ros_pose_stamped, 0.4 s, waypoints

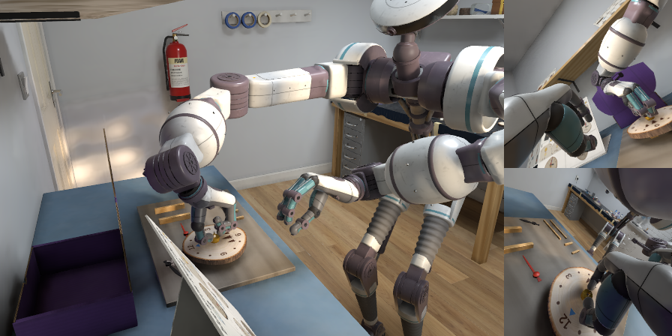R 792 -122 52, 0 0 -100, -100 -2 0, 7, tips 24 37 133, 27 75 136, 9 54 88. L 701 37 126, 81 -10 -58, -57 8 -82, 31, tips 21 -32 153, 30 -83 155, 6 -84 154. Base. Camera 1281 524 551, -64 -67 -37, -72 70 -2
right_pose: {position: {x: 0.7919, y: -0.1217, z: 0.0522}, orientation: {x: -0.714, y: 0.700, z: -0.001, w: 0.002}}
right_gripper: {position: 0.0070}
right_thumb: {thumb_x: 0.0242, thumb_y: 0.0375, thumb_z: 0.1332}
right_index: {index_x: 0.0266, index_y: 0.0754, index_z: 0.1358}
right_middle: {middle_x: 0.0086, middle_y: 0.0544, middle_z: 0.0877}
left_pose: {position: {x: 0.7014, y: 0.0369, z: 0.1265}, orientation: {x: -0.584, y: 0.669, z: -0.342, w: 0.307}}
left_gripper: {position: 0.0307}
left_thumb: {thumb_x: 0.0211, thumb_y: -0.0323, thumb_z: 0.1535}
left_index: {index_x: 0.0298, index_y: -0.0830, index_z: 0.1546}
left_middle: {middle_x: 0.0059, middle_y: -0.0838, middle_z: 0.1541}
base: {forward: 0.0000, left: 0.0000, turn_left: 0.000}

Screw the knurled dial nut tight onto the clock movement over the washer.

right_pose: {position: {x: 0.7948, y: -0.1216, z: 0.0502}, orientation: {x: -0.543, y: 0.840, z: -0.001, w: 0.002}}
right_gripper: {position: 0.0000}
right_thumb: {thumb_x: 0.0249, thumb_y: 0.0436, thumb_z: 0.1311}
right_index: {index_x: 0.0277, index_y: 0.0682, index_z: 0.1329}
right_middle: {middle_x: 0.0086, middle_y: 0.0544, middle_z: 0.0837}
left_pose: {position: {x: 0.7012, y: 0.0371, z: 0.1266}, orientation: {x: -0.585, y: 0.668, z: -0.346, w: 0.303}}
left_gripper: {position: 0.0309}
left_thumb: {thumb_x: 0.0209, thumb_y: -0.0323, thumb_z: 0.1535}
left_index: {index_x: 0.0298, index_y: -0.0836, index_z: 0.1550}
left_middle: {middle_x: 0.0059, middle_y: -0.0839, middle_z: 0.1544}
base: {forward: 0.0001, left: 0.0000, turn_left: 0.000}
